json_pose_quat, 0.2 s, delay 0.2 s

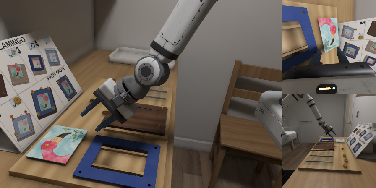R 698 114 102, 68 -4 -73, 72 -12 68, 48. Camera 543 618 444, 5 -90 -44, -99 -9 8
{"arm": {"position": [0.698, 0.114, 0.102], "rotation": [0.258, 0.702, 0.611, 0.261], "gripper": 0.048}}

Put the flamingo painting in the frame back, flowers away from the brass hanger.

{"arm": {"position": [0.728, 0.149, 0.088], "rotation": [0.297, 0.672, 0.618, 0.280]}}
